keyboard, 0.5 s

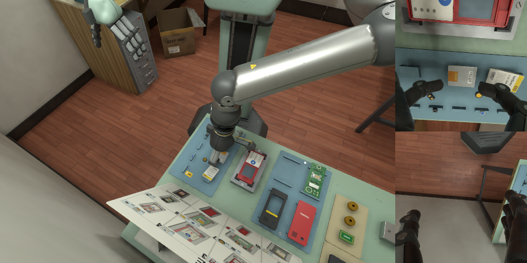R -259 374 554, 0 100 0, 93 0 -36, 126, tips 0 -75 145, 23 74 147, 0 74 147, -23 74 147. L 51 632 321, 0 100 1, -52 1 -85, 48, tips 0 33 129, 23 -100 131, 0 -32 131, -23 -100 131. Base. Camera 660, -4 84 54, 100 5 0

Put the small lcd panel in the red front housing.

L> f15 k1 x1
